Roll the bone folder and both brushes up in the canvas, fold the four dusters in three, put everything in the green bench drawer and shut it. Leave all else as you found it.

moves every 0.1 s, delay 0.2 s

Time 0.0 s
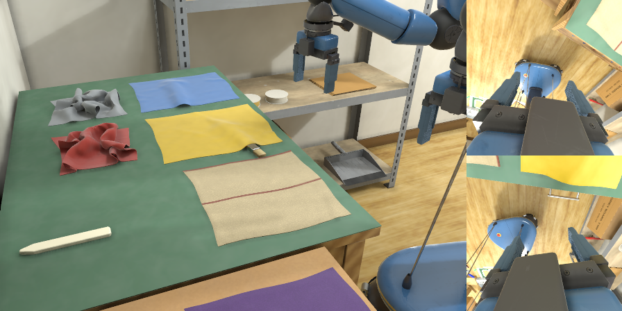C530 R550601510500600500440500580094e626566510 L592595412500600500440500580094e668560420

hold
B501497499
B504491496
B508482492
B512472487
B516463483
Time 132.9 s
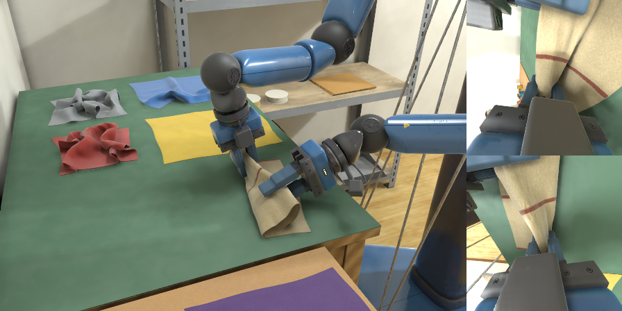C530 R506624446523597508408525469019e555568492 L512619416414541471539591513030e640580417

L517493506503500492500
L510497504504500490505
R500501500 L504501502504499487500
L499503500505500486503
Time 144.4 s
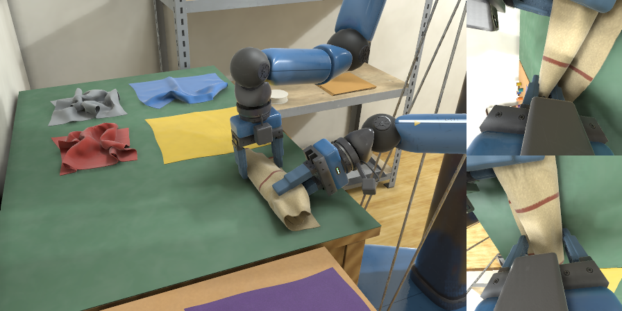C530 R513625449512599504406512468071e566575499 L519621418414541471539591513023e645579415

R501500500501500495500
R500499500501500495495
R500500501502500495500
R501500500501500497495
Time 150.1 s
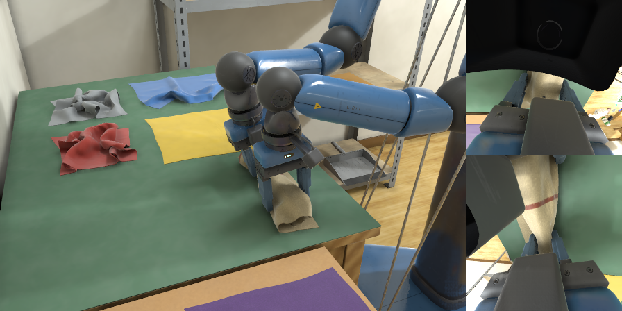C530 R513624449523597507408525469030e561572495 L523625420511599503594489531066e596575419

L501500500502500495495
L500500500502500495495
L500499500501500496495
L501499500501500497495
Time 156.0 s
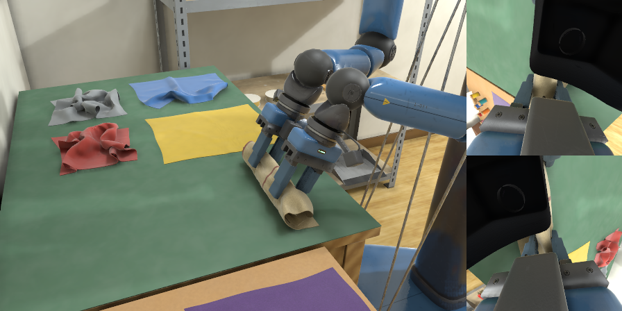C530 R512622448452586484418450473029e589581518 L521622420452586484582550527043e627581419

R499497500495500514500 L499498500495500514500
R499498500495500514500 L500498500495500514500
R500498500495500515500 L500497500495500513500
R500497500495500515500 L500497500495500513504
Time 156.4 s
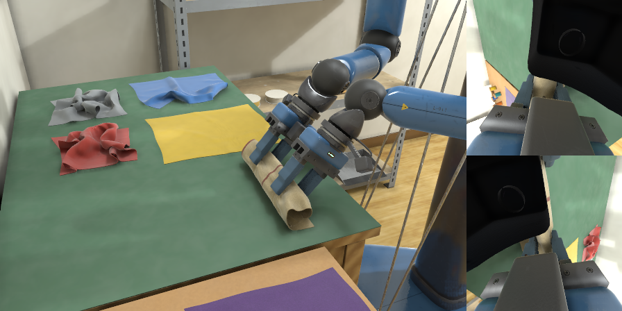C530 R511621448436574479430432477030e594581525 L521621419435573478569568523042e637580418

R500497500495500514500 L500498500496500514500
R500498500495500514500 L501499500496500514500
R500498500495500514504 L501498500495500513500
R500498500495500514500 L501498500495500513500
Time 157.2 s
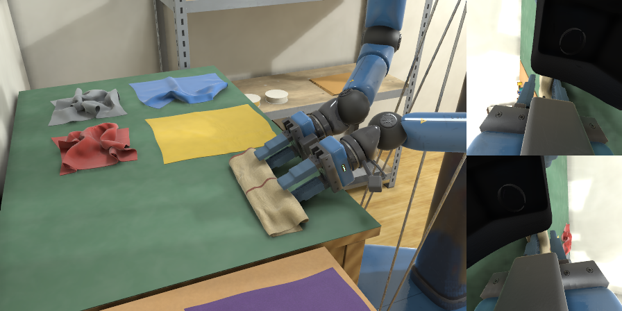C530 R512620448413539471463408488025e598579535 L521620419412539471537592512036e647579413

hold
L500500500500500500495
R500499501500500500495
L500500500500500500495
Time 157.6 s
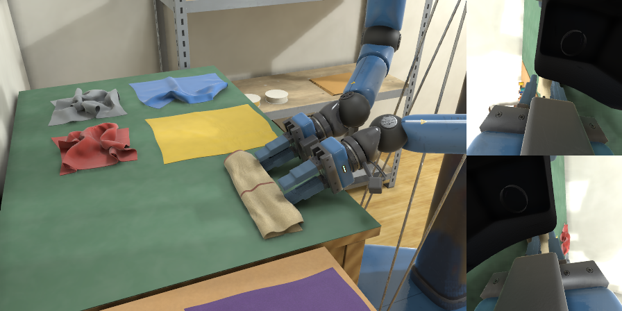C530 R511620448412537471465407488020e598579535 L521619419412538471536593512026e647578413

R500500500500500500495
L500500500500500500495
R500500500500500500497
L500500500500500500495
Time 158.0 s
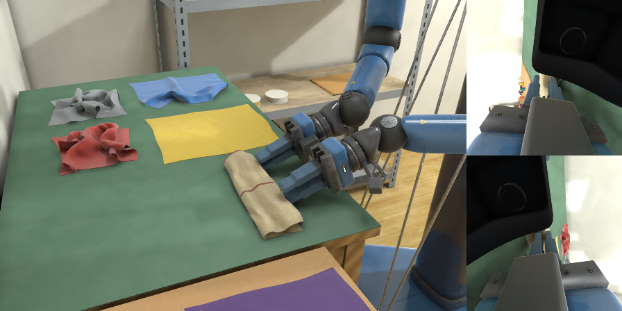C530 R511620448412537471465407488009e598579535 L521620419412537471536593512016e647578413

R500499500500500500497
L500499500500500500497
R500500500
L500500500500500500497
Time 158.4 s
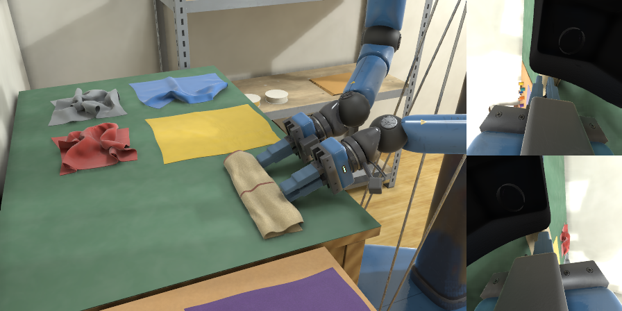C530 R511619448412537471465407488000e598579535 L521620419412537471536593512011e647579413

hold
hold
R501499501500500499530 L501499500500500499534
R503494502502500494500 L503494500502499494500
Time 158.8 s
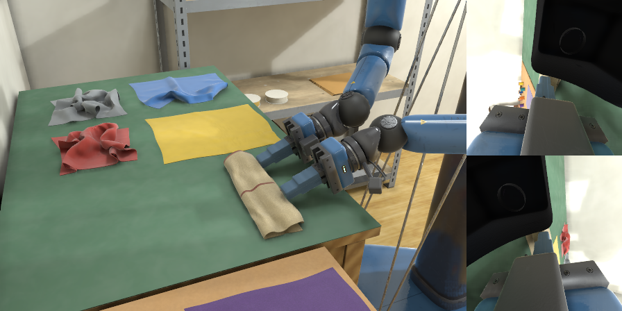C530 R511620448412537471465407488000e598579535 L521620419412537471536593512000e647579413

R505490502504500488540 L505489501504499488540
R504490501505500486540 L504490502505500486540
R502492501505500485540 L502493501505500485540
R500495500505500485536 L499495500505500485533
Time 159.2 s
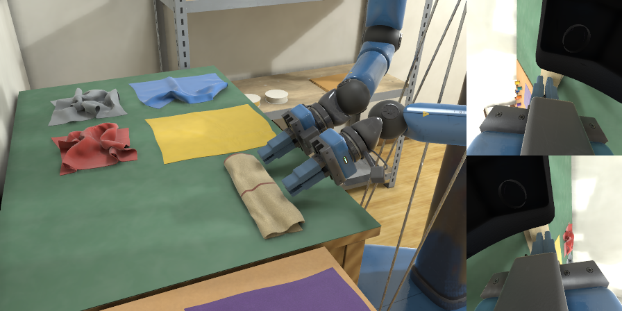C530 R513617449417549472454413485012e599579536 L523617420417549472546587515015e648578413

R498496498505500485531 L497496500505500485528
R495496498506500485500 L496496498505500485500
R494497498506500485512 L495497498506500485510
R494498497505500485500 L494498498506500485500
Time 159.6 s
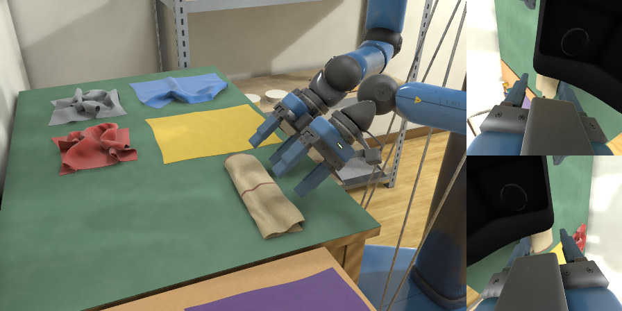C530 R513614449430568477435427479064e597580531 L522614420431568476564573521064e642580416

R493499497505500486507 L493499497505500485507
R494500498505500486500 L493500497505500485500
R495501498505500485503 L494501498505500486504
R495502498505500485500 L495501498505500486500
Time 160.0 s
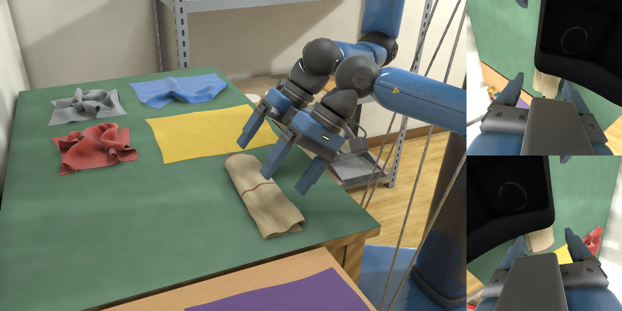C530 R510614448447583482421444473081e591581520 L520614419448584483579555526081e630581419

R495502498505500485504 L496502498505499485503
R495502499506500485500 L496502499505499485500
R495502499506500485503 L495502498505500485503
R495502498505500486500 L495503498505500485500
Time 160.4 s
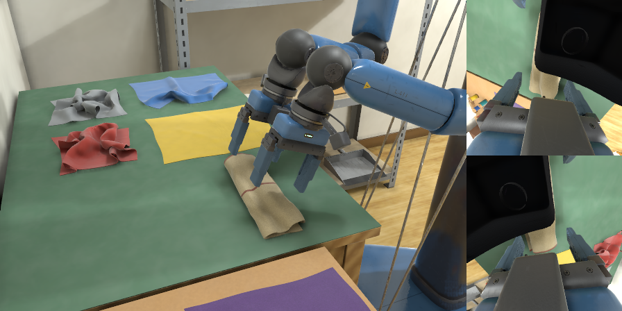C530 R508615447468594489411466470088e581580510 L517615418468594489589534530088e615580420

R495503498505501486503 L495503498505500485503
R496504498505500485500 L495503498505500486500
R496503498505500486500 L496503498505500487500
R497501499503500492500 L498502499503500492500
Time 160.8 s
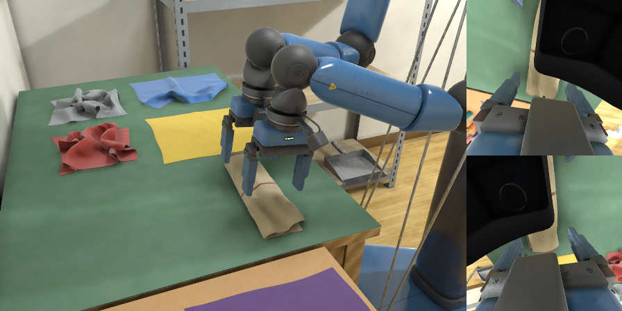C530 R505616446490599497406489469094e570576502 L515616417490599497594511532094e601577419

R499500500 L499500500501500497500
hold
hold
hold
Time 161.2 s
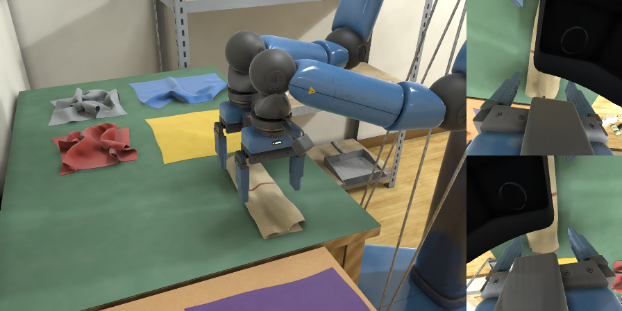C530 R504617446500600500405500468094e564573497 L514617417500600500595499532094e593574418

hold
R504506501500500499500 L502507501
R507512502 L504513501500500499500
R507513502501500499500 L504513501
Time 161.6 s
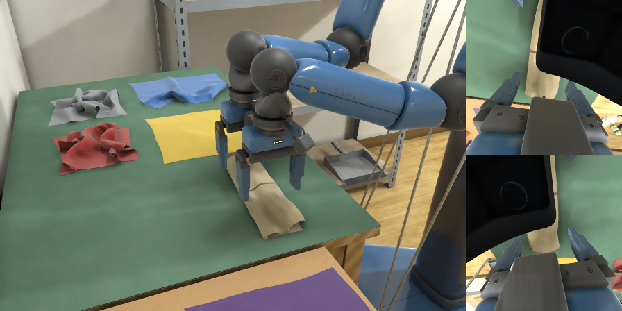C530 R504617446500600500405500468094e564574497 L514617417500600500595500532094e593574418

R504511502501501499500 L502511501500500499500
R502510501 L501510501
R501509500500500499500 L500509500
R500508500 L500509500
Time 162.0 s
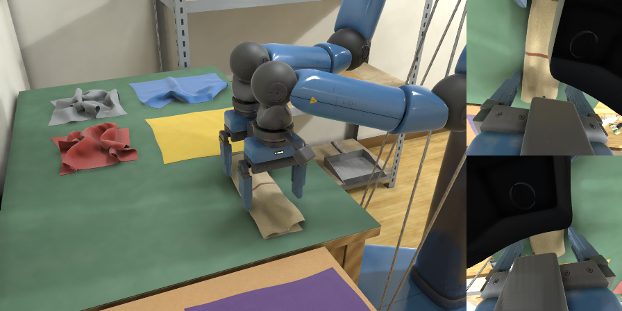C530 R507622447502600501405502469094e565574498 L516623417502600500595498532094e594574419

R499507500 L500507500
R500504500
hold
hold
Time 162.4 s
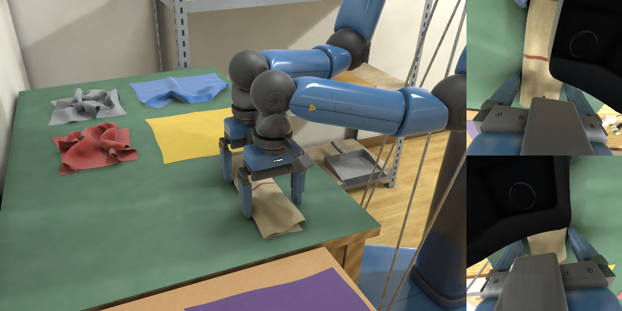C530 R507626446503600501405503468094e565574498 L515626417502600500595498532094e594574419

R499500500500500500494 L499500500500500499494
R498500499 L498500499
R497499499 L497500499
R497499499 L497500499
R497500499500500500495 L497499499
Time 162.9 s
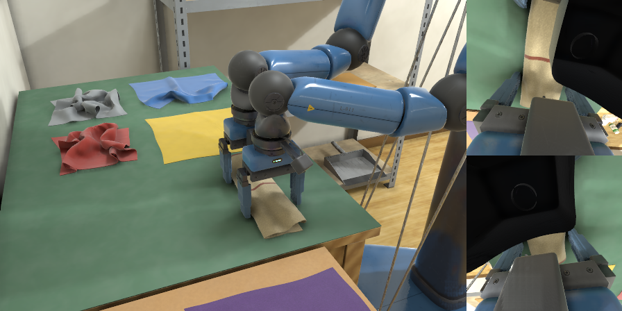C530 R507626446502600501405503468094e565574498 L515626417503600500595497532094e593574418

R497500499 L497499498501500500495
R497499499500500500495 L497499498
R497499499 L497499499500500500495
R497500499500500499495 L497500499
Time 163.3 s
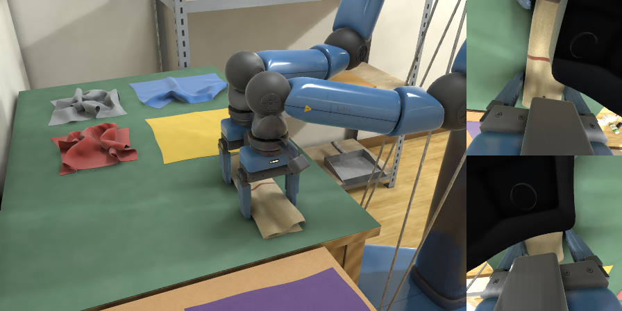C530 R505626446503600501405503468084e564574497 L514626417503600501595497532083e592573418

R497500499 L497500499500500500495
R498499499500500500495 L497500499
R498500499 L498500499500500500495
R497500499500500500495 L498499499
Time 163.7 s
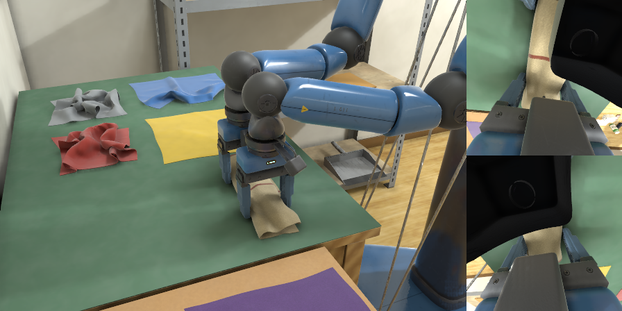C530 R504626445504600501405504469074e563573496 L512626416503600501595497532073e590573418

R497499499 L497499499500500500495
R497499499500500500495 L497500499
R497500499 L497500499500500500495
R497500499500500500495 L497500499
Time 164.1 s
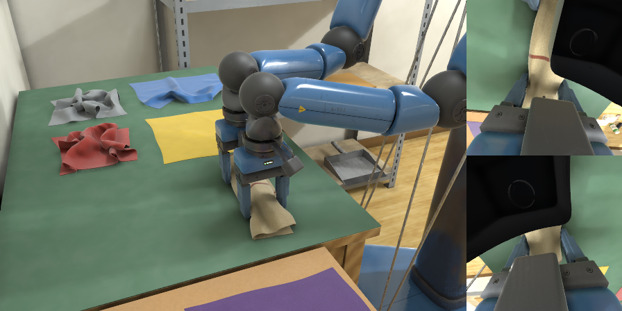C530 R503626445504600501405504469064e562572496 L511626416503600501595497532063e589572418

R498500499 L497500499500500500495
R498500499500499500495 L497500499
R497500499 L497499499500500500495
R497499499500500500495 L497499499
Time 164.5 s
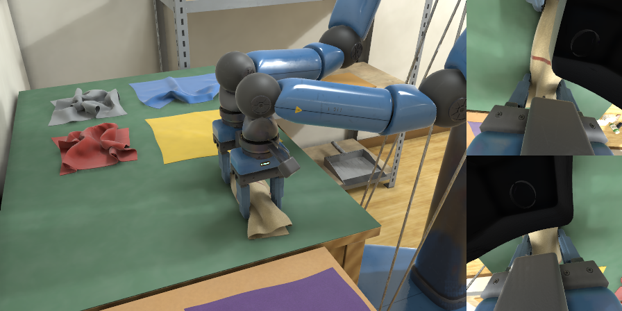C530 R501626444504600501405504469054e561572495 L510626415503600501595497532054e588571418

R498499499 L498500499500500500495
R499500500500500500495 L499500499
L499500499500500500495
R500500500500500500495
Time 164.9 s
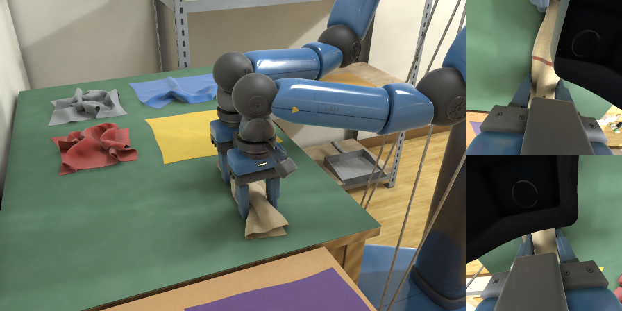C530 R500626444504600501405504468045e560571494 L509626415503600501595496532048e587571417

L499500500500500500495
R500501500500500500495 L500500500500500500495
hold
R500501500500500500495 L500500500500499500495
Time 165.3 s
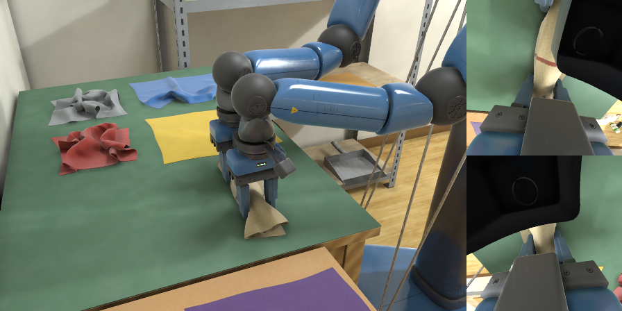C530 R500626444504600501405504468038e559571494 L508626415504600501595496531042e586571417

L500500500
R500500500500500500495 L500500500500500500495
hold
R501500500500500500495 L500500500500500500495
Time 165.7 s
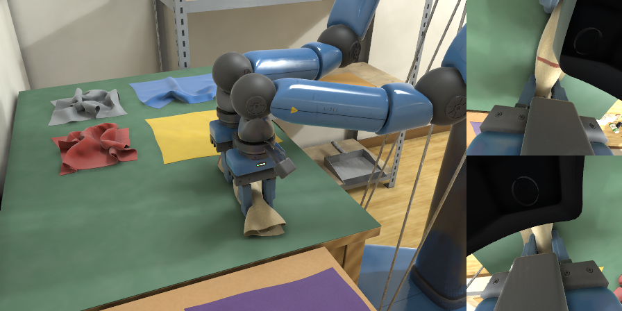C530 R500626444504600501405504468030e559571494 L508626415504600501595496532034e586571417

hold
R501500500501499500495 L500500500500500500495
hold
R500499500500500500500 L500499500500499500504
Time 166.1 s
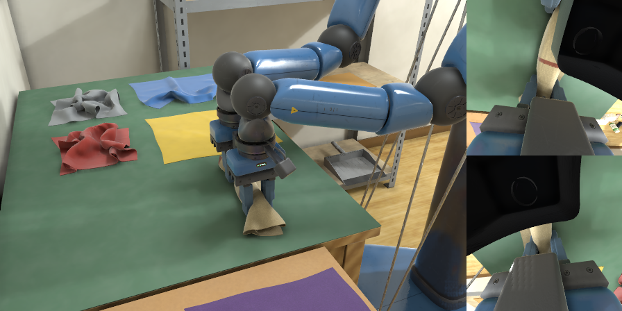C530 R500626444503600501405503469027e559571495 L508626415504600502595496532030e586571417

hold
hold
hold
R501500500499500502510
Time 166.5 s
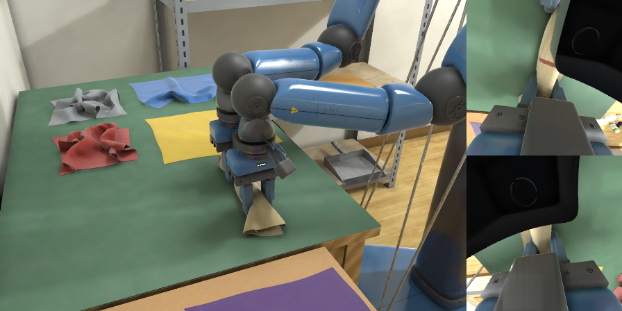C530 R500626444503600501405504468027e559571494 L509626415504600502595496532029e586571417

R502499501498500503514 L500500500
R503499501498500504500
R503499501499500504520
R503499501499500504500
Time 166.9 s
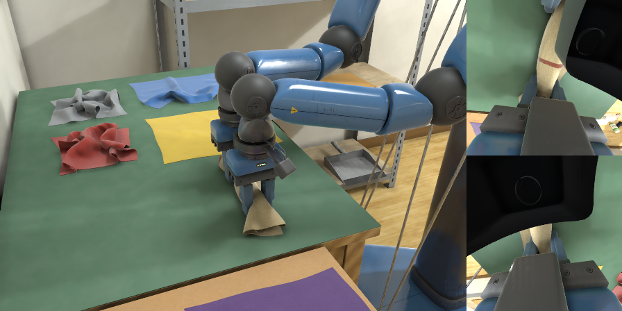C530 R500626444501600500405501468027e561572495 L509626415504600502595496531030e586571417

R502500501498500504500 L500500500500500500504
R501501501499500503500 L500500500
R500501500
hold
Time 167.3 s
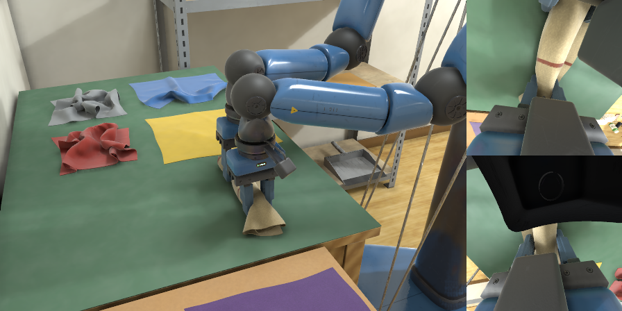C530 R501626444495600498405494468047e564574498 L508626415504600502595496532028e586571417

R501501500
hold
hold
hold
